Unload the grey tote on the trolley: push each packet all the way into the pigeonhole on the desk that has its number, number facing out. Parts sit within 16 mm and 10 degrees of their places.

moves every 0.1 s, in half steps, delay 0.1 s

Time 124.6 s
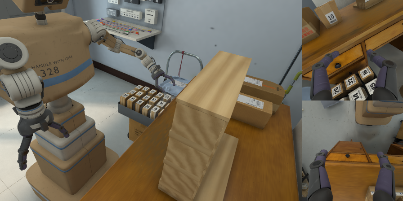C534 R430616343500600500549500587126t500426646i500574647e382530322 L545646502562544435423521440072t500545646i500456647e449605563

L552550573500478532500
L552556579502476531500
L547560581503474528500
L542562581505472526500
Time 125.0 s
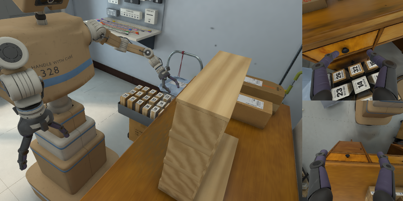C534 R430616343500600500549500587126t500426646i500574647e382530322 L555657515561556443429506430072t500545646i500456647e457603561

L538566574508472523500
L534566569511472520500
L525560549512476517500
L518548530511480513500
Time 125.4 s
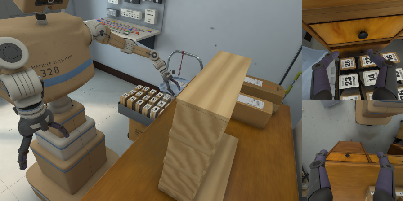C534 R430616343500600500549500587126t500426646i500574647e382530322 L564673532560569459445499417072t500545646i500456647e470603553

L510526511506488506500
L503508501503494503500
hold
hold
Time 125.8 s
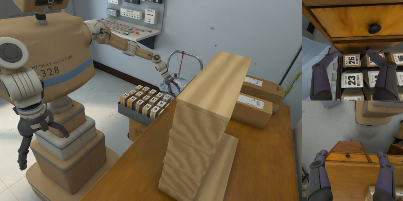C534 R430616343500600500549500587126t500426646i500574647e382530322 L565677533560572464449499414072t500545646i500456647e473604550

hold
hold
hold
L497494497
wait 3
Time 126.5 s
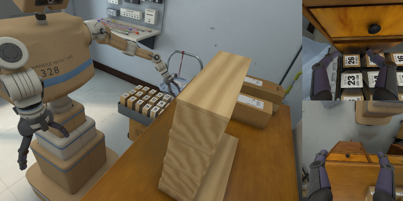C534 R430616343500600500549500587126t500426646i500574647e382530322 L565677533560572464449499414072t500545646i500456647e473604550

R498504501e508524491 L497500499
R498518501e515570476 L496514499e501530489
R497532499e516590473 L496530499e501554483
R497536497e512572485 L496536499e501562483
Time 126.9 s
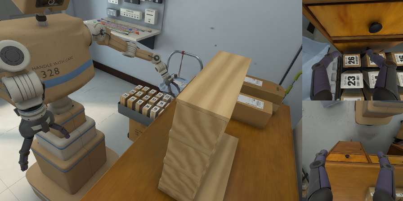C534 R430620343500600500549500587126t500426646i500574647e384541318 L565681533560572464449499414072t500545646i500456647e472610548

R497526499e505538496 L499524498e501548485
Le503530484
hold
hold
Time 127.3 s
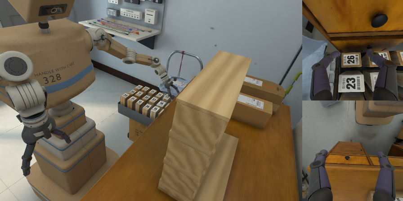C534 R430623343500600500549500587126t500426646i500574647e384546318 L565684533560572464449499414072t500545646i500456647e472617546

hold
hold
L492506509502500499500
L489518518501498497500
L491534516
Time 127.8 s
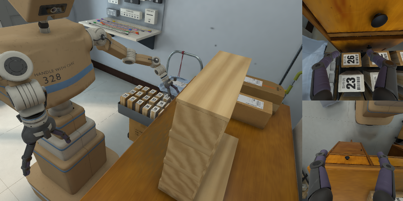C534 R430624343500600500549500587126t500426646i500574647e384546318 L565685533560572465449500414072t500545646i500456647e472617546

L494544508
L498542501
L498538494
L497532499
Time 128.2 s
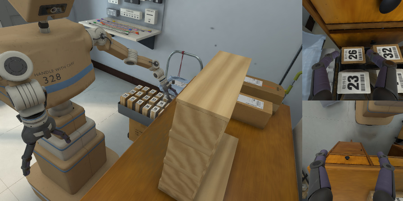C534 R430624343500600500549500587126t500426646i500574647e384546318 L564693536561571465450500413072t500545646i500456647e477616542

Re503502501 L500526506503498501500e526492470
L497520505t500492500
L497508499500502500500t500488500
L492512494t500488500
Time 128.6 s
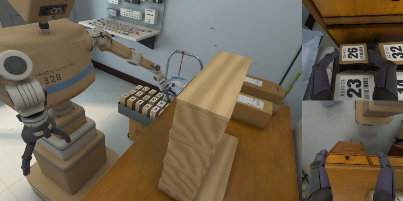C534 R430624343500600500549500587126t500426646i500574647e384546318 L564700536561572466450500413069t500541646i500456647e483614535

Lt500495499i500513499
L496496499t500485496i500535493
L496486499t500473491i500550484
L494466496t500468490i500548484
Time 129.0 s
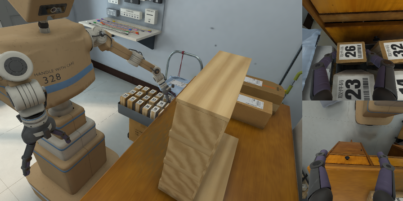C534 R430624343500600500549500587126t500426646i500574647e384546318 L564700536560572465450500413063t500539646i500459646e483614536

L497438497t500465489i500548483
L497410505
L496392501
L495384497
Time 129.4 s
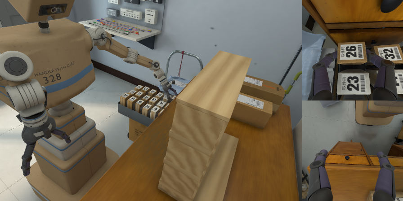C534 R430624343500600500549500587126t500426646i500574647e384546318 L564690536560572466450500413061t500538646i500460646e474615546

L497380497
L496382495499502498500
L489392493502504493500
L480406490504508486500
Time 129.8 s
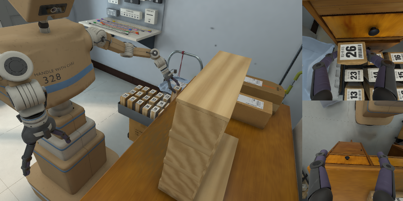C534 R430624343500600500549500587126t500426646i500574647e384546318 L564665536561572466450501413061t500537646i500460646e466607558

L466414486505512477500
L454422484507518472500
L450420483509522470500
L451416479511524469500
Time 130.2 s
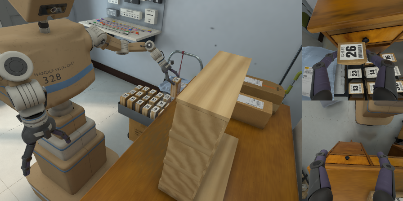C534 R430624343500600500549500587126t500426646i500574647e384546318 L557648533569563464444515419061t500537646i500460646e453609564

L453418474511526471500
L455420467511528471500
L460426457512528473500
L463430447511530475500
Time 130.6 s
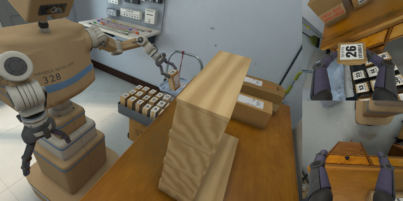C534 R430624343500600500549500587126t500426646i500574647e384546318 L548631528574552457436534431061t500537646i500460646e445611565

L467432435511532477500
L471438427509532478500
L476442415509534478500
L477448408507534478500
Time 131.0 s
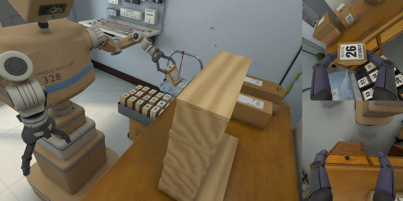C534 R430624343500600500549500587126t500426646i500574647e384546318 L542620516572545447430548447061t500537646i500460646e445610565

L477454400506534481500
L475458395504536482500
L470464394505536484500
L469472396503534484500
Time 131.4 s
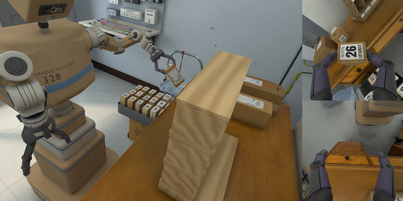C534 R430624343500600500549500587126t500426646i500574647e384546318 L537611496563539433427560467061t500537646i500460646e451608565

L466480393502534482500
L465488396502534482500
L460496395500532481500e537480492
L460506393500530481500e540486487
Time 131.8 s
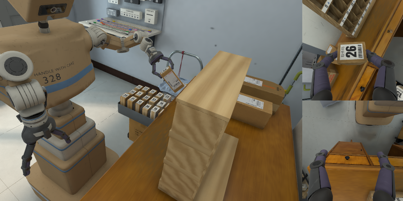C534 R430624343500600500549500587126t500426646i500574647e384546318 L531607474550535421429570486061t500537646i500460646e460604563

L460514395499526479500e542502475
L462518395496522476500
L463520398496516476500
L463518396495514474500
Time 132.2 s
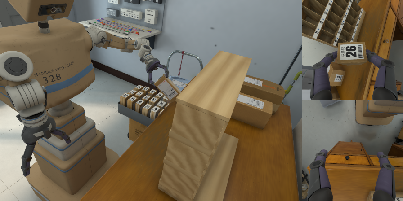C534 R430624343500600500549500587126t500426646i500574647e384546318 L522610449539527412441580499061t500537646i500460646e469607556

L462512393495514474500
L458506390495512474500
L457498392495510474500
L455490393495508474500
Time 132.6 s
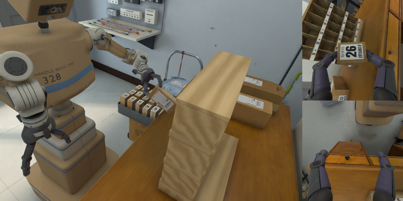C534 R430624343500600500549500587126t500426646i500574647e384546318 L516613430535520408454589501061t500537646i500460646e473619543

L453482393496508476500
L453476398497508478500
L453472398497508478500
L451466400497508480500
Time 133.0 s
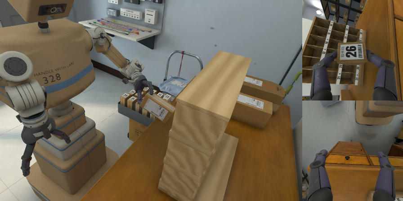C534 R430624343500600500549500587126t500426646i500574647e384546318 L507610408533511406470595501061t500537646i500460646e473631522

L451462400497508480500
L450460403498508482500
L451460405498506482500
L451460407498506482500
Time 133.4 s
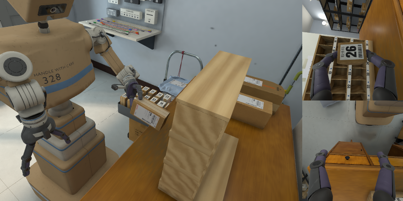C534 R430624343500600500549500587126t500426646i500574647e384546318 L497603388528505404484599501061t500538646i500460646e472635500

L455462410498504482500
L460464414499502484500
L470472430500500487500
L479482450501500491500
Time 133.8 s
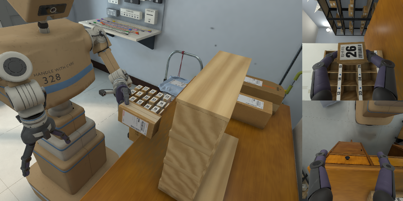C534 R430624342500600500549500587126t500426646i500574647e384546318 L488595369526501403496600500061t500537646i500460646e469633481

L488490477
hold
hold
L498496501
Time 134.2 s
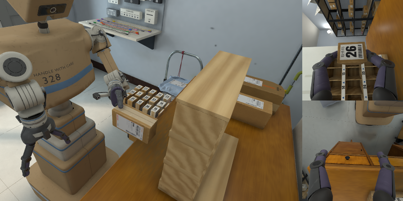C534 R430624343500600500549500587126t500426646i500574647e384546318 L485593362526501403500600501061t500537646i500460646e467631475

L498496501499500498500
L513496496
L532496487
L549496477499498498500
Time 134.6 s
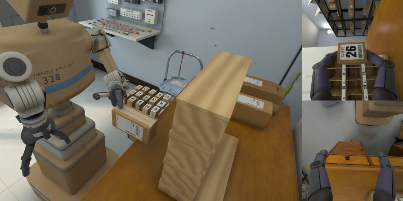C534 R430624343500600500549500587126t500426646i500574647e384546318 L487593361526500403501600500061t500537646i500460646e469630474

L556496473
L563496468
L570496464
L577500459
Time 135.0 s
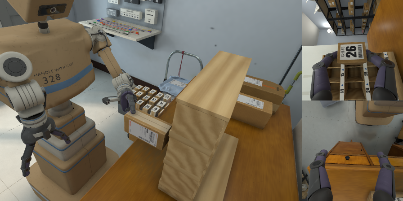C534 R430624342500600500549500587126t500426646i500574647e384546318 L499593354527500404501600500061t500537646i500460646e473623469

L584504455
L577506459
L568506464t500470491i500544485
L550502474t500486498i500521497
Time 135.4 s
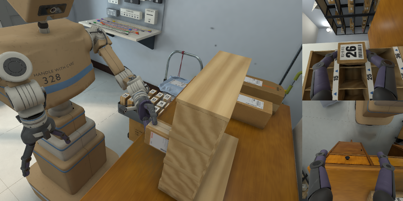C534 R430624342500600500549500587126t500426646i500574647e384546318 L514594346526500404501600500061t500537646i500460646e477615464

L535498484t500501500i500500501
L521496493t500502500i500498500
L510496499t500504500i500496500
Lt500508500i500493500
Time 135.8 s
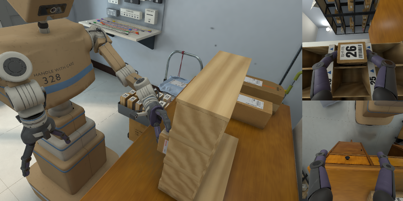C534 R430624342500600500549500587126t500426646i500574647e384546318 L522595341526500404502600500067t500541646i500457647e479607459

R499498503 L499496503t500508500
L490498508t500508500i500498500
L476498517
L462498532498500501500t500501500
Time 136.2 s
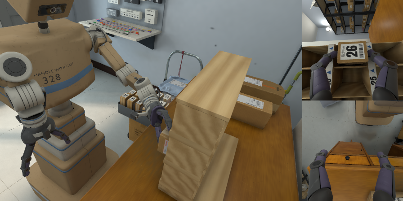C534 R430624342500600500549500587126t500426646i500574647e384546318 L522595341527500404501600500081t500549646i500451647e479607459

L453500550497500505500t500498500
L464506574497500510500t500497500e495560561
L483514599495498516500t500497500i500502500
L503522609490494520500t500495500i500507500
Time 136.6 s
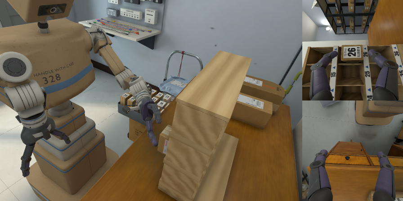C534 R430624342500600500549500587126t500426646i500574647e384546318 L514596353527500404497600499080t500548646i500452647e477622472

L513528612488492521500t500500501i500501500
L516530611488490521500t500494500i500510499
L518532610489490523500t500502500i500499500
L518534608489490523500t500496500i500507500
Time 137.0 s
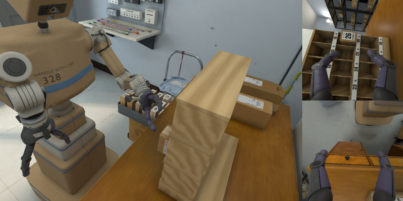C534 R430624343500600500549500587126t500426646i500574647e384546318 L516601373533498406483598492072t500546646i500457647e474631484

L518534608489488523500t500501500i500496500
L516534609489486523500
L516534609489486523500
L514536609489486523500
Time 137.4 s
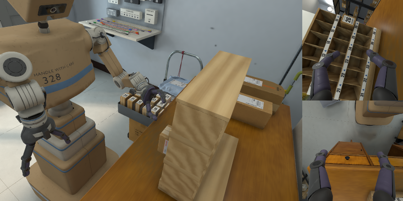C534 R430624343500600500549500587126t500426646i500574647e384546318 L520608395541498409469593483070t500544646i500458646e466638501

L514536609489484525500
L514538609490484527500
L514538605490482527500
L514540605490482527500
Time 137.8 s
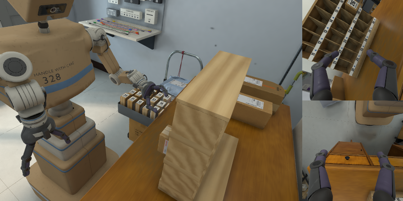C534 R430624343500600500549500587126t500426646i500574647e384546318 L523616417550500414455585473072t500545646i500456646e457641518

L514542605493482528500
L516544602493480528500
L518546602493480528500
L519546599494480527500
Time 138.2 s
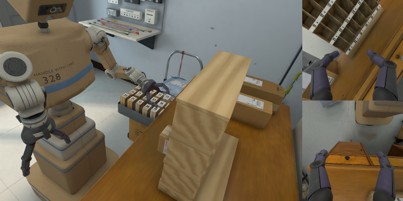C534 R430624343500600500549500587126t500426646i500574647e384546318 L526626438561506421443573462072t500545646i500456646e447639533

L521548599496480527500
L521550599496480527500
L522550596496480527500
L522552596497480528500
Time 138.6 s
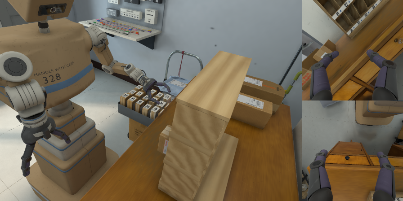C534 R430624343500600500549500587126t500426646i500574647e384546318 L532638462570517430436558450072t500545646i500456646e438634545

L521552594498480526500
L521550594500480525500e495472535
L524550595500482525500e501470534
L525550597499482528500
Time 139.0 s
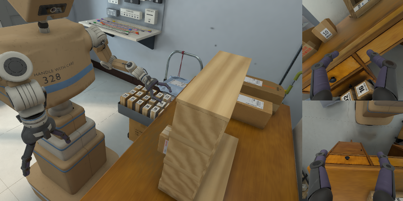C534 R430624343500600500549500587126t500426646i500574647e384546318 L536648479573528438433546442072t500545646i500456646e436630551

L522550596499482528500
L521548594499482528500
L524548595499482528500
L522548596499482528500
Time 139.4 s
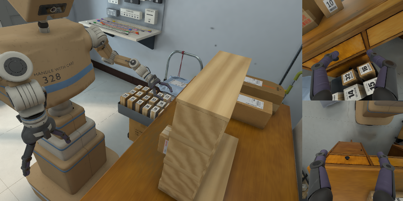C534 R430624343500600500549500587126t500426646i500574647e384546318 L541659499574542447433532433072t500545646i500456646e437624556

L523548598499480528500
L520546597497480528500
L520546597496480531500
L518546597496480531500
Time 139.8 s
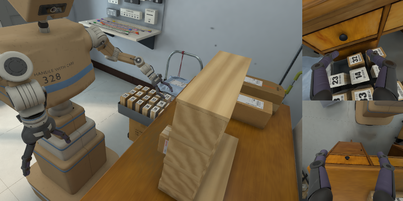C534 R430624343500600500549500587126t500426646i500574647e384546318 L546670519570555455437518424072t500545646i500456646e443620559

L514542592498480530500
L509534583500482525500
L505522566500486519500
L501510540500492513500
